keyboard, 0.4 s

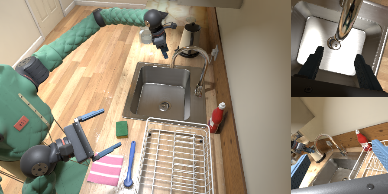R -121 525 322, 84 7 54, 48 37 -79, 110. L 110 652 884, 37 93 -4, -11 0 -99, 55. Camera 1130, -1 76 65, 100 1 0

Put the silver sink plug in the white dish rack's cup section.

L> a66 f57 w2 q4 j1
